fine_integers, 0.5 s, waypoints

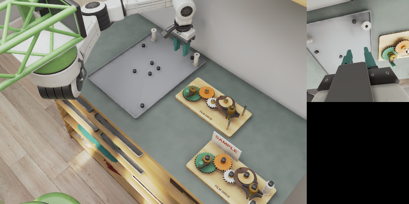R 882 6 935, 0 -1 -100, 0 -100 1, 38. Base. Camera 87 -632 1916, 42 43 -80, 70 -71 -2
88213,619,93467,31332,30,-48,3776,0,0,0

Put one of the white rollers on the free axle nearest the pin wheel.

92790,20581,92368,31352,-518,-45,3876,14,-1,-2
